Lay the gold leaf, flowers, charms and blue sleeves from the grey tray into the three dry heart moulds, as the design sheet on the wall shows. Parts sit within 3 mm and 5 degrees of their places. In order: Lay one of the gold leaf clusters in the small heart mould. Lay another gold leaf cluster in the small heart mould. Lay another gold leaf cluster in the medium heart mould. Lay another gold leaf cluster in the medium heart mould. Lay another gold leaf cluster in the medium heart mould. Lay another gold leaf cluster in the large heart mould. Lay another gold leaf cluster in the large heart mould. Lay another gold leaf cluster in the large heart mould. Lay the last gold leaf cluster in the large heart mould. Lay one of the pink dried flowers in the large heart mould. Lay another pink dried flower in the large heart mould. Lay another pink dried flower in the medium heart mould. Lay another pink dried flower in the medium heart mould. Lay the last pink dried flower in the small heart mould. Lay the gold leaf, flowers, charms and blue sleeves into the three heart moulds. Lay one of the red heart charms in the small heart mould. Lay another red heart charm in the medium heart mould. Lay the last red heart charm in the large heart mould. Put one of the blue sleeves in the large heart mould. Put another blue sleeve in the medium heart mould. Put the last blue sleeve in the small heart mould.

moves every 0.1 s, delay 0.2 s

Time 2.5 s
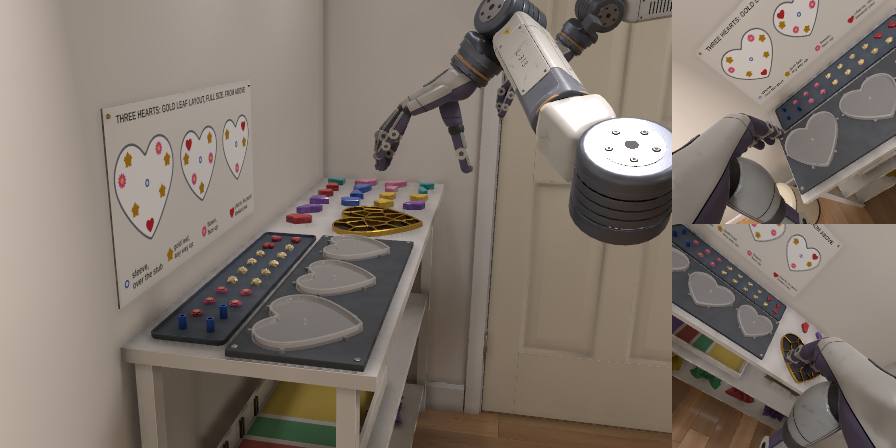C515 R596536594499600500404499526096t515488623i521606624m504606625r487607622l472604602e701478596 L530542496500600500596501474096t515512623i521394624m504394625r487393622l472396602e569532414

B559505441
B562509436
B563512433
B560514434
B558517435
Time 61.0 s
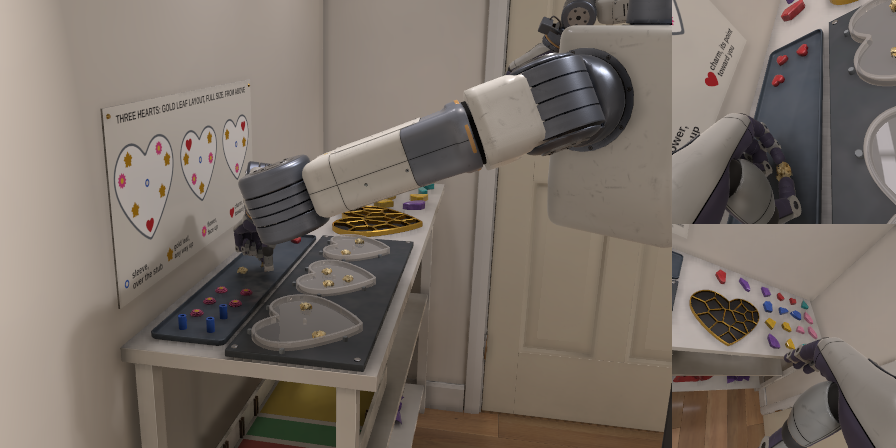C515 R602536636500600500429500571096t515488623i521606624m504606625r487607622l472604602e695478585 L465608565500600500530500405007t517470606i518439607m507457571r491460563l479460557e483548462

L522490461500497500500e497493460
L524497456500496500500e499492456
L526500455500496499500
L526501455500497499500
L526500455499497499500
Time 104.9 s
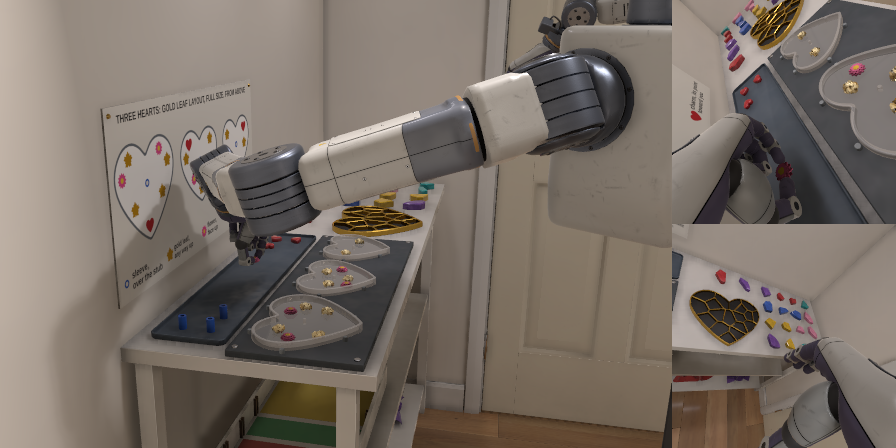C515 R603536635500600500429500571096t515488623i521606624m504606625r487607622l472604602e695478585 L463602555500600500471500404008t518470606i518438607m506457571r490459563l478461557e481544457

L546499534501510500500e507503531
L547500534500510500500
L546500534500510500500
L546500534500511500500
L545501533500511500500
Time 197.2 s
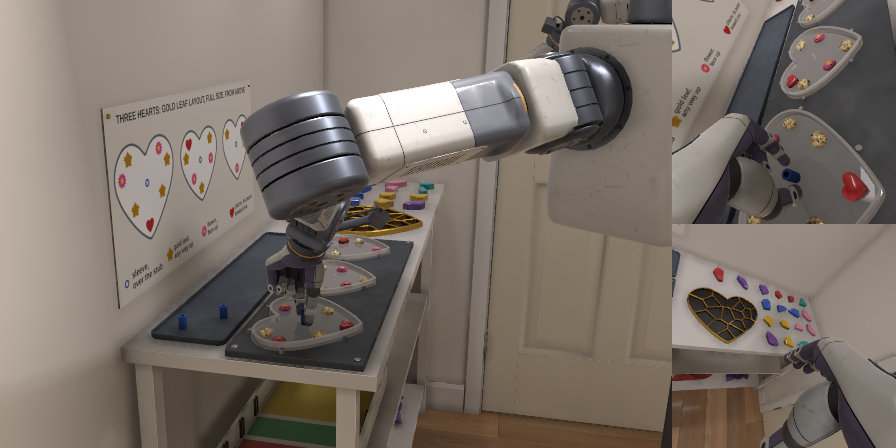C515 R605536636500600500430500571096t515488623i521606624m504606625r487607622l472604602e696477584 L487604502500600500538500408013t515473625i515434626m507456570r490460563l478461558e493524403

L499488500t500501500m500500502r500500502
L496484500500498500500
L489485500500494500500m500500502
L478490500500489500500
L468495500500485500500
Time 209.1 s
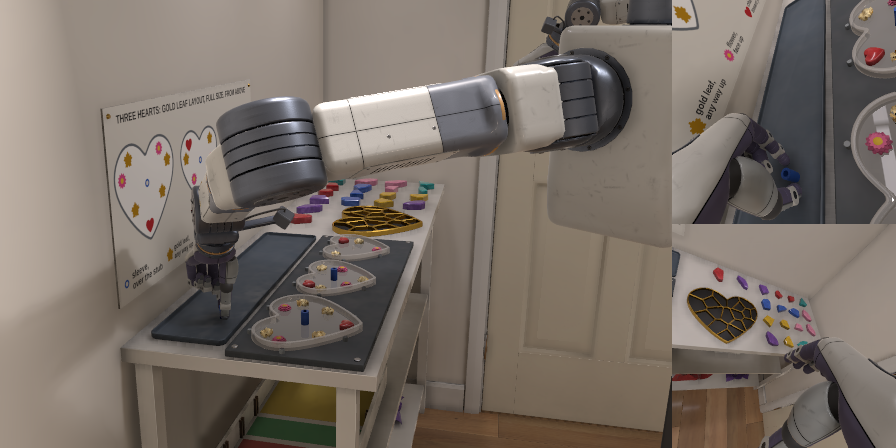C515 R605536636500600500430500571096t515488623i521606624m504606625r487607622l472604602e696478584 L453607514500600500530500405012t515472625i515433626m506457574r490459566l479461559e484526419

Lt500495500i501507500
Lt500495500i501506500
Lt500499500
Lt501495498i501506498m500500499r500500499l500500499
Lm500500497r500500497l500500498
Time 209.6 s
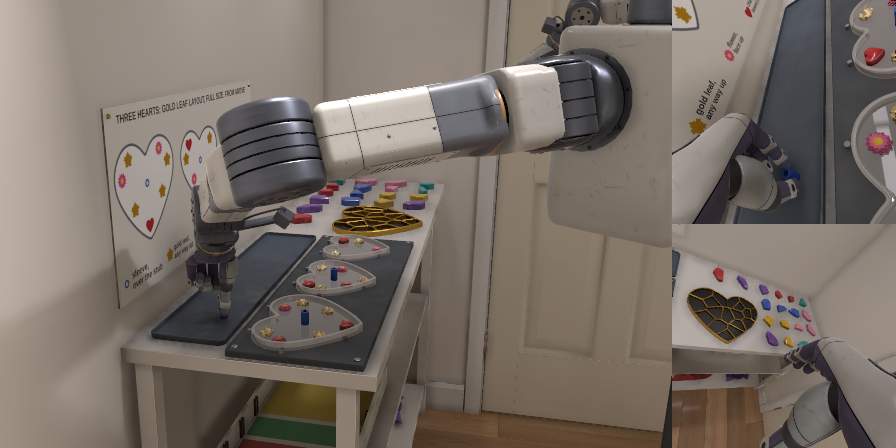C515 R605536636500600500430500571096t515488623i521606624m504606625r487607622l472604602e696478584 L453607514500600500530500405002t515466625i516441627m506457574r490459566l479461559e484526419

L500498500t501492498i501507498l500500497
L500494500m500500497r500500497
L501487501
L501481502m500500497r500499498l501499499
L506478509
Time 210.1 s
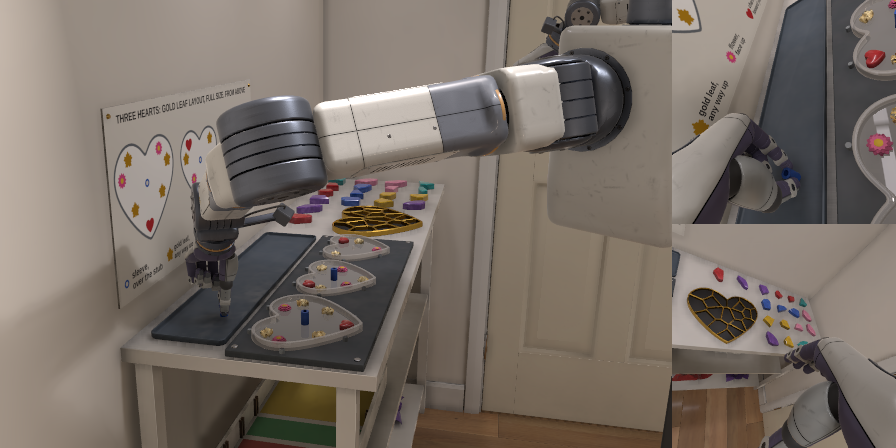C515 R605536636500600500430500571096t515488623i521606624m504606625r487607622l472604602e696478584 L453605514500600500530500405001t515466625i516442626m506456571r490460562l478461556e484526419

L515479522
L523485534
L527493542e489500530
L529499545
L531500546
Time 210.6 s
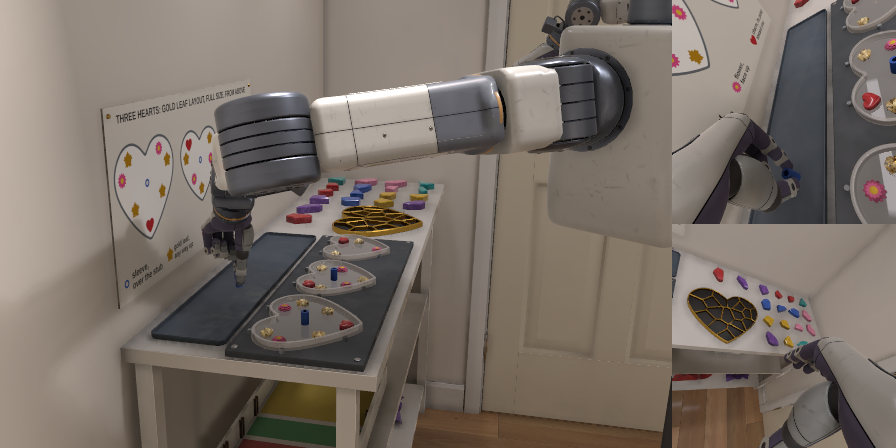C515 R605536636500600500430500571096t515488623i521606624m504606625r487607622l472604602e696478584 L460596524500600500530500405001t515466625i516442626m506456568r490459561l479460556e483524422

L531500545
L531500546
L530500545e496505544
L531500546e498503545
L530500545
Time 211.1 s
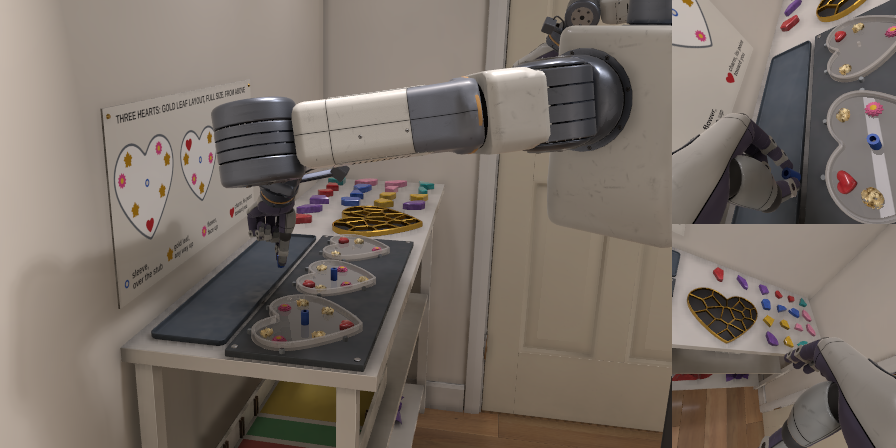C515 R605536636500600500430500571096t515488623i521606624m504606625r487607622l472604602e696477584 L476596548500600500530500405001t515466625i516442626m506456568r490459561l479460556e478527442

L530500545
L530500545
L530500545e510505547
L531501545e513503548
L531501546e517504549
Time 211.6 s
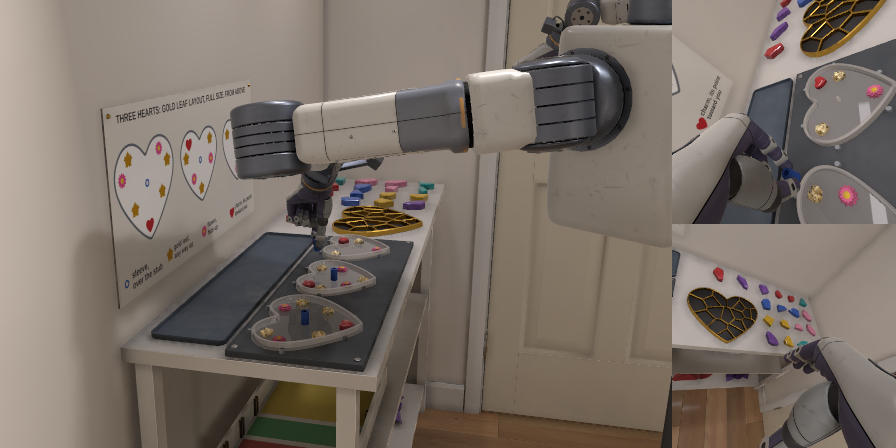C515 R605536636500600500430500571096t515488623i521606624m504606625r487607622l472604602e696477584 L491596572500600500530500405001t515466625i516442626m506456568r490459561l479460556e479531467

L528503542e518506542
L524507536e518507535
L518509527e516507527
L513510518e512507518
L507507510e507505510
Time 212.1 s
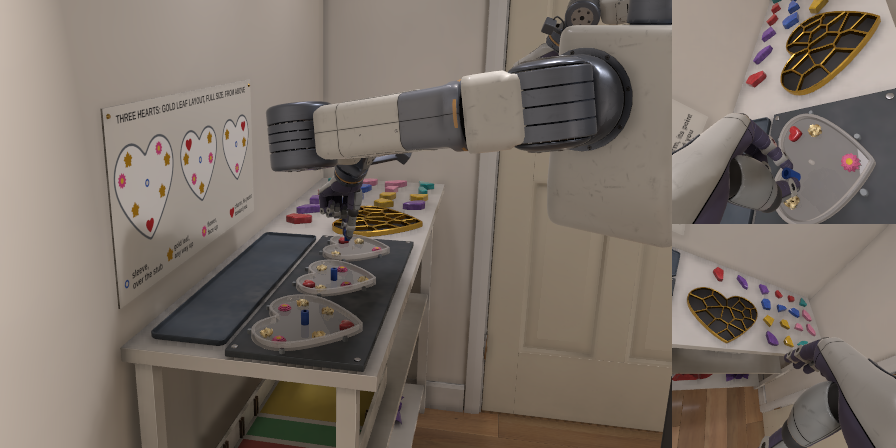C515 R605536636500600500430500571096t515488623i521606624m504606625r487607622l472604602e696477584 L506598594500600499530499405001t515466625i516442626m506456568r490459561l479460556e487533491

L503504504
hold
hold
L499501499
L499502500
L499503500
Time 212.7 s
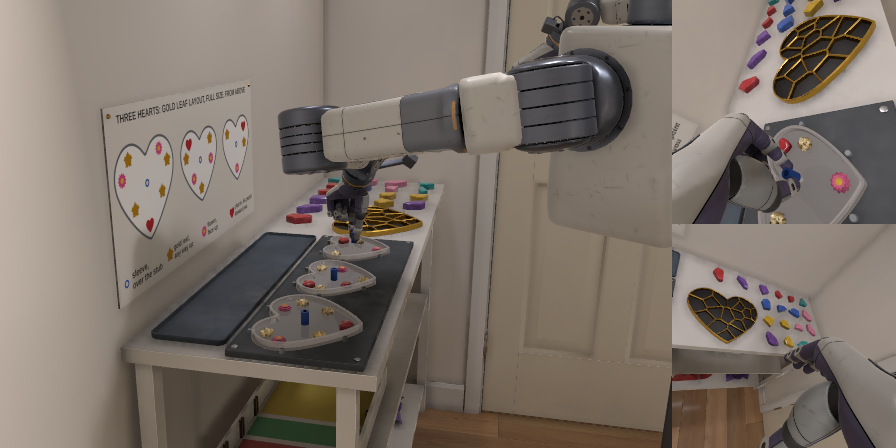C515 R605536636500600500430500571096t515488623i521606624m504606625r487607622l472604602e696478584 L508600598500600500530500405001t515466625i516442626m506456568r490459561l479460556e491535497

L500503500
L500504500
L500504500
L500505500
L500505500
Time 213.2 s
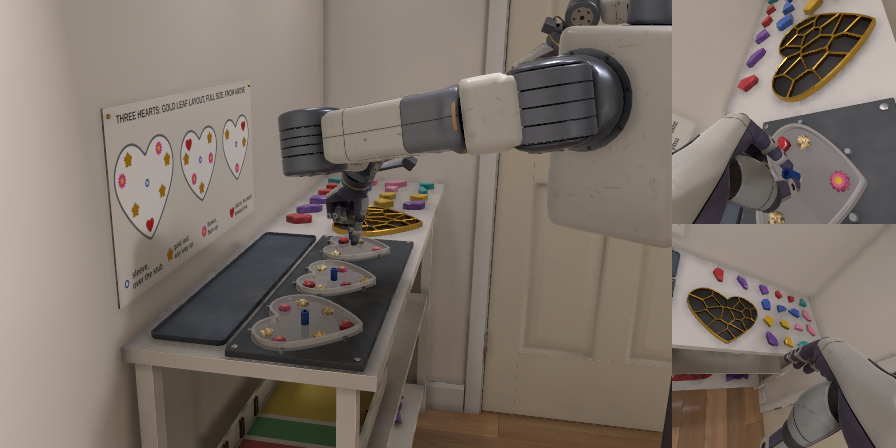C515 R605536636500600500430500571096t515488623i521606624m504606625r487607622l472604602e696478584 L508601598500600500530500405001t515466625i516442626m506456568r490459561l479460556e491536497

L500505500
L500503500
L500502500
hold
hold
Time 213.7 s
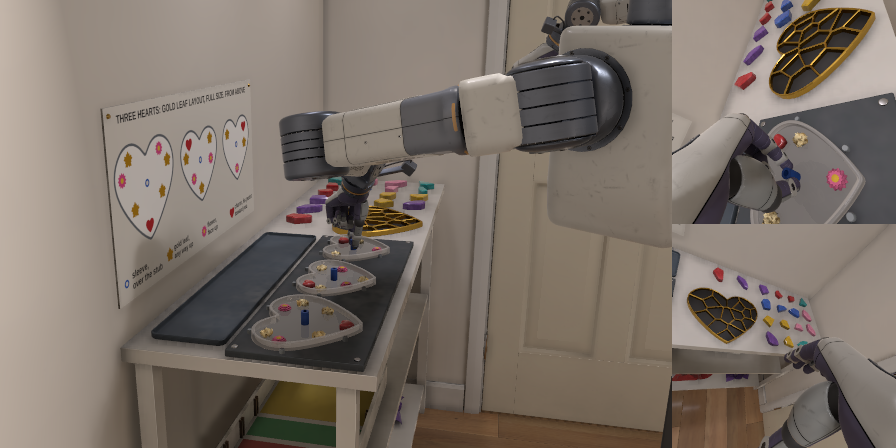C515 R605536636500600500430500571096t515488623i521606624m504606625r487607622l472604602e696478584 L508604598500600500530500405001t515465625i516442626m506456568r490459561l479460556e492538497

Lt500495499i501506498
Lt500498500i500502500
Lt500501500i500499500
Lt500503500i499496500
Lt500505499i499495499
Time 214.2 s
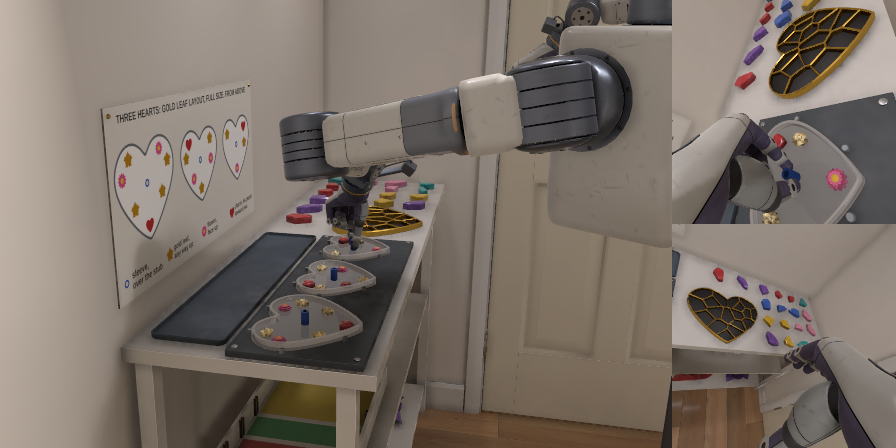C515 R605536636500600500430500571096t515488623i521606624m504606625r487607622l472604602e696478584 L508604598500600500530500405002t515466625i516442626m506456568r490459561l479460556e492538497

Lt500508499i499491499m500500502r500500502l500500502
Lt500504499i500494499m500501503r500501503l500501503
Lt500501500m500500505
L500499500m500501503r500501503l500501502
L500496500i500501500m500500502
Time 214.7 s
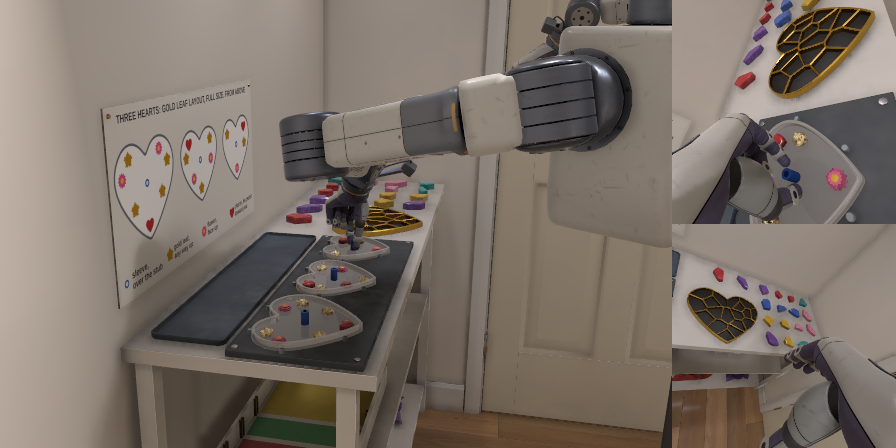C515 R605536636500600500430500571096t515488623i521606624m504606625r487607622l472604602e696478584 L508604598500600500530500405013t515473624i515434625m506457570r490459563l479460557e492538497

L500493500m500499502
L500489500
L500485500t500506500i500494500
L500475499t500518500i500481500
L502468498t500518500e494481496
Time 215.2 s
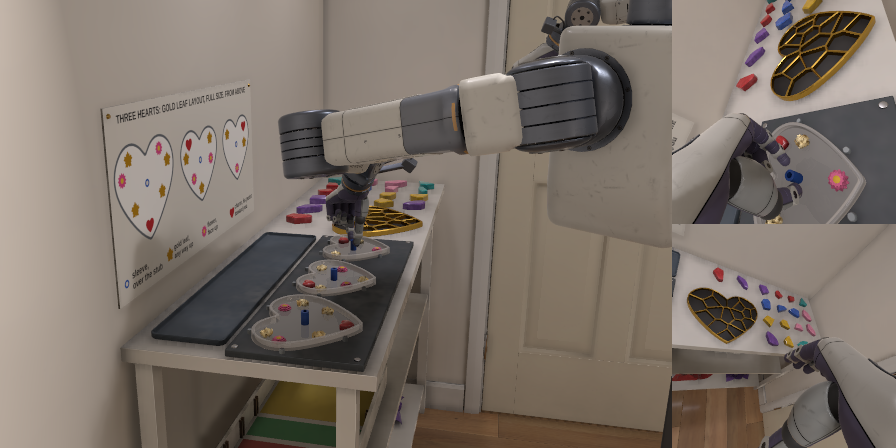C515 R605536636500600500430500571096t515488623i521606624m504606625r487607622l472604602e696478584 L508602598500600500530500405012t515472624i516435625m507456574r490460566l478461559e491536496

L504464495e493480494
L506465492e493480493
L508467489e493481492
L509468486500500499500e493483491
L511470484e493485489
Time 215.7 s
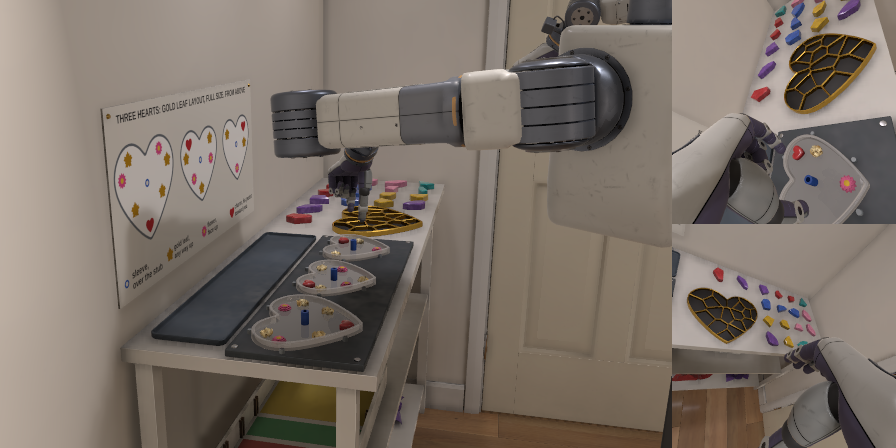C515 R605536636500600500430500571096t515488623i521606624m504606625r487607622l472604602e696478584 L510586596500600500530500405040t515490625i516416625m507456574r490460566l478461559e488528494

L512470482e493485488
L513472481e494483490
L513474481
L511480485
L507487490
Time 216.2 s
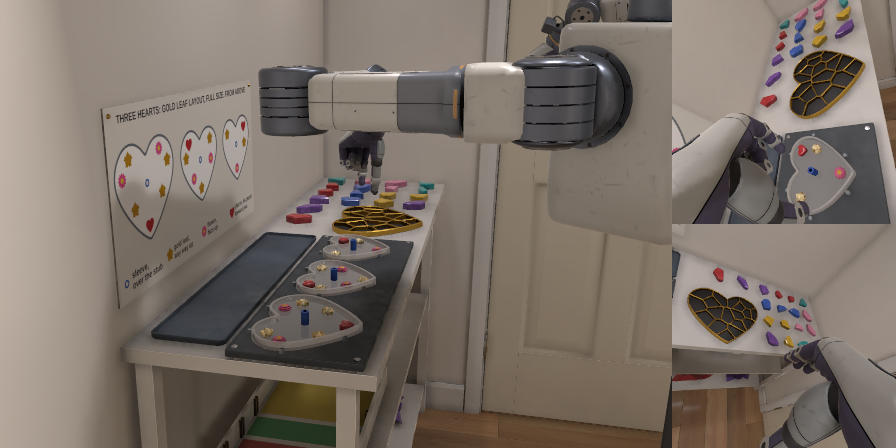C515 R605537636500600500430500571096t515488623i521606624m504606625r487607622l472604602e696477584 L516570587501600501530501405040t515491624i516416625m507456574r490460566l478461559e485519489

L504495495
L501498498
hold
hold
hold
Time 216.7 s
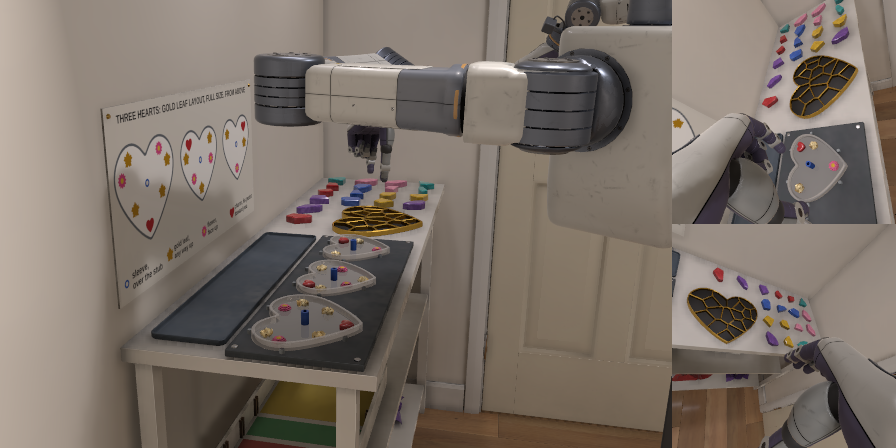C515 R605536636500600500430500571096t515488623i521606624m504606625r487607622l472604602e696478583 L519563582501600500530500405040t515491624i516416625m507456574r490460566l478461559e484516486

hold
hold
hold
hold
hold
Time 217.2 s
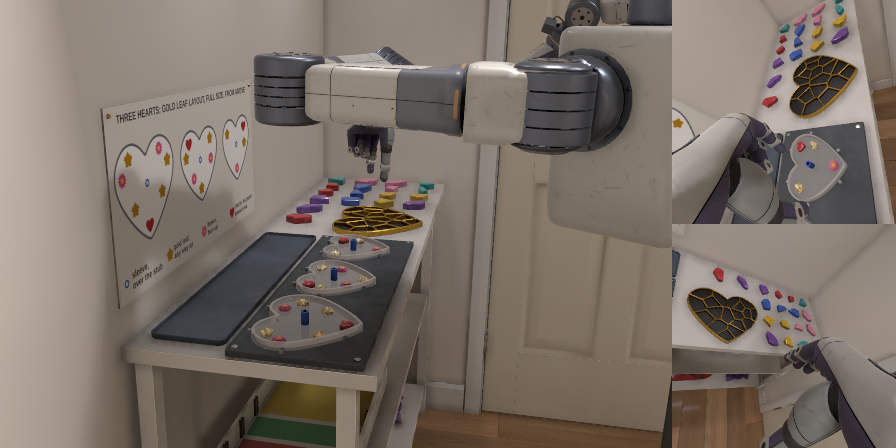C515 R605536636500600500430500571096t515488623i521606624m504606625r487607622l472604602e696478584 L519563582501600500530500405040t515491624i516416625m507456574r490460566l478461559e484516486

hold
hold
hold
hold
hold
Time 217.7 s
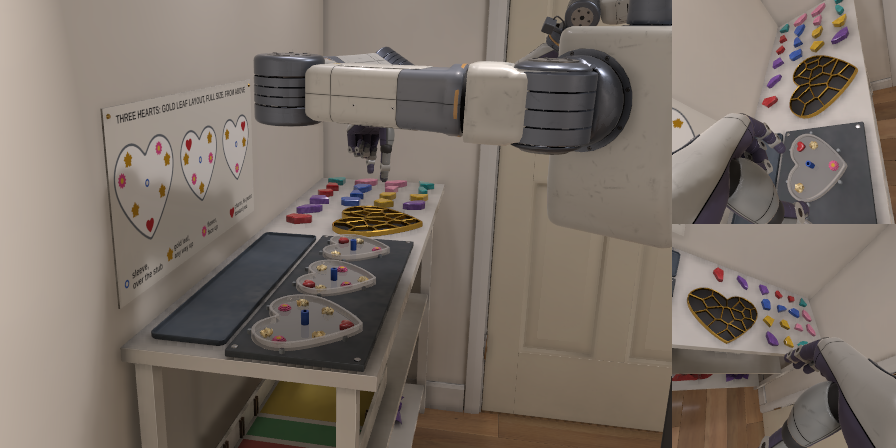C515 R605536636500600500430500571096t515488623i521606624m504606625r487607622l472604602e696478584 L519563582501600500530500405040t515491624i516416625m507456574r490460566l478461559e484516486

done
